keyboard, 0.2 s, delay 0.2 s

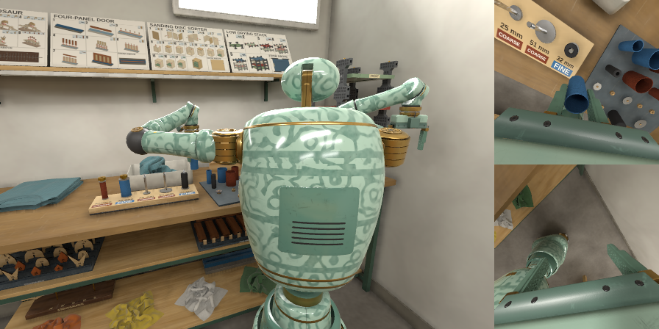R 611 178 915, 0 100 0, 100 0 -7, 110. L -248 254 1066, 1 100 0, 78 -1 62, 35. Base. Camera 445, 0 26 97, 100 1 0

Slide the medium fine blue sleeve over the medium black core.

L> a8 r1 w1 x4
